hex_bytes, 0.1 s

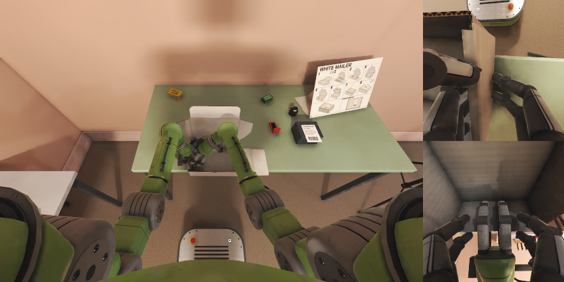R -92 735 394, -63 78 1, -1 0 -100, 82, tips 18 -49 146, 18 49 147, -18 51 147, -18 -48 147. L -116 795 393, 20 98 0, -98 20 0, 5, tips 19 4 143, 18 -18 144, -18 -18 145, -18 3 143. Base. Head 0 57. Camera 814, 0 84 54, 100 0 0

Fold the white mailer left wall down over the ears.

7ED7FD7D28008008005AF800800800800800800800800800800800800800800800800800800FFF800800800800800800800800800800800800800800800800800
